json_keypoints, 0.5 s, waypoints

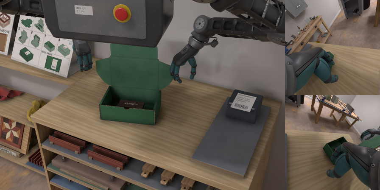R 343 -163 173, 7 -11 -99, -50 86 -13, 37, tips 15 22 125, 21 73 125, 4 74 125, -12 75 122. L 332 291 177, 11 8 -99, 77 63 14, 36, tips 15 -22 124, 21 -72 125, 4 -72 125, -12 -73 122. Base. Camera -904 -357 897, 81 24 -54, 28 -96 -2
{"right": {"points": [334.8, -149.3, 291.8, 357.3, -187.2, 176.6, 329.1, -138.5, 169.0], "thumb": [15.3, 21.7, 124.5], "index": [20.9, 72.7, 125.4], "middle": [3.7, 74.5, 125.2], "ring": [-12.3, 74.6, 121.6]}, "left": {"points": [318.8, 281.4, 296.3, 352.8, 308.9, 181.2, 310.3, 273.9, 173.7], "thumb": [14.7, -21.7, 124.3], "index": [20.6, -72.5, 125.2], "middle": [4.0, -72.0, 125.2], "ring": [-12.3, -72.6, 121.7]}, "base": [0.0, 0.0, 0.000]}

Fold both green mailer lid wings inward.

{"right": {"points": [360.8, -159.1, 304.7, 401.2, -177.8, 189.8, 351.7, -153.1, 182.0], "thumb": [15.2, 22.6, 124.6], "index": [20.9, 72.3, 125.4], "middle": [4.4, 73.0, 125.2], "ring": [-12.3, 72.9, 121.6]}, "left": {"points": [332.8, 281.2, 300.4, 374.3, 294.8, 185.4, 323.7, 276.9, 177.8], "thumb": [14.8, -22.4, 124.3], "index": [20.6, -71.5, 125.1], "middle": [3.9, -71.5, 125.2], "ring": [-12.3, -71.6, 121.7]}, "base": [-0.1, -0.1, 0.000]}
